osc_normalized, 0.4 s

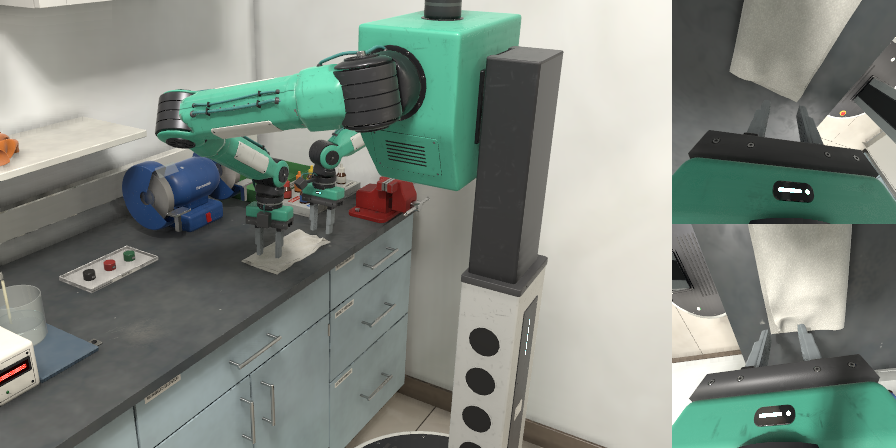R 478 -222 43, 0 10 -100, 100 0 0, 40. L 487 6 58, -1 8 -100, -97 -24 -1, 40. Base. Camera -520 1298 832, 49 -78 -39, -85 -53 1

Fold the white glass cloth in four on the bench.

[0.009, -0.019, 0.063, 0.000, 0.000, 0.000, 0.27, 0.026, -0.008, 0.029, -0.016, -0.029, 0.373, 0.23, 0.000, 0.000, 0.000]
